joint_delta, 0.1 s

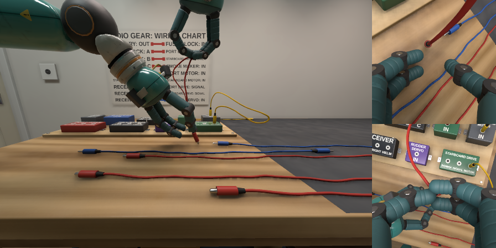R joints 132 53 -74 103 93 -84 156, 525 -15 215, 40 15 -91, 28 -96 -3, 0, tips 0 -6 129, 12 3 130, -12 4 131. L joints 96 65 -67 124 -103 49 -44, 471 4 52, 24 -61 -75, -68 -66 32, 26, tips 0 22 145, 12 -21 146, -12 -21 147. Torso joints 395. Base. Head 0 13. Camera 190 0 124, 98 0 -22, 0 -100 0

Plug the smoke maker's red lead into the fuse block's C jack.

R499500500500500501500500t500504497i500498499m500497498 L508485487476500493492501t500500500i500500500m500500500 B500500500
